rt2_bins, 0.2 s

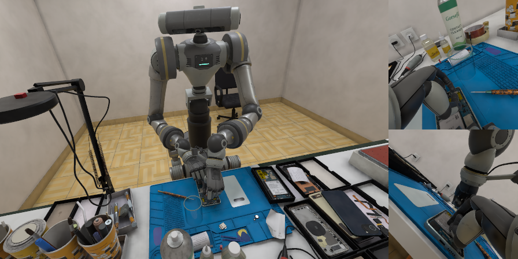R 563 -100 15, 61 17 -78, 75 19 63, 0, tips 17 37 68, 14 41 105, 5 36 63, -8 34 56, -19 33 50. L 634 -123 24, 0 -35 -94, -100 4 -2, 0, tips 15 -29 89, 16 -46 90, 6 -37 56, -9 -35 50, -18 -34 45. Camera 1055 -221 555, -86 15 -49, 21 98 -6

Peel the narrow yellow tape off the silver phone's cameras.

0 128 128 129 128 128 128 255 128 128 128 126 131 129 128 128 128 128 128 128 128 128 128 128 129 131 122 127 128 255 128 131 130 128 125 130 127 128 128 129 128 128 128 129 128
